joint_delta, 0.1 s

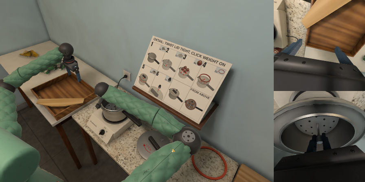R joints 102 17 -87 114 -105 90 -93, 664 152 944, 46 7 -89, -18 98 -1, 19. L joints 87 76 -59 113 101 -116 39, 607 509 1021, 0 0 -100, 0 100 0, 110. Torso joints 452. Camera 173 -434 1716, 58 48 -66, 64 -76 1

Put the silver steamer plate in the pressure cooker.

R497500497502497499502481
